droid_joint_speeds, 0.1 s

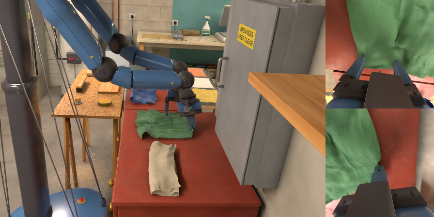R joints -5 28 62 1 -76 -84, 651 -158 950, 24 5 -97, 97 -1 24, 2. L joints -21 36 46 0 -82 -69, 596 15 934, 0 0 -100, -100 1 0, 82. Torso joints 844. Base. Camera 418 -1292 1530, 8 91 -40, 100 -6 6

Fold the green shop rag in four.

[0.03, -0.02, 0.04, -0.07, 0.01, -0.04, 1.00, 0.00, 0.00, 0.00, 0.00, 0.00, 0.00, 0.13, 0.000, 0.000, 0.000, 0.00]
